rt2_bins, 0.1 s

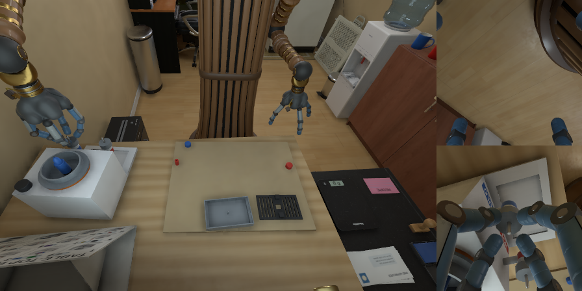R 550 -606 962, 0 0 -100, -45 89 0, 34, tips 0 -27 178, 27 0 179, 0 27 179, -26 0 178. L 201 322 752, 0 11 -99, 20 -97 -10, 195, tips 0 110 179, 110 0 179, 0 -110 179, -110 0 179. Base. Camera 1036 -111 1492, -65 4 -76, 1 100 4

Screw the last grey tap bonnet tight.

0 128 128 127 128 128 130 211 128 128 128 128 128 128 128 128 128 128 128 128 128 128 128 128 128 128 0 128 128 128 128 128 128 128 128 128 128 128 128 128 128 128
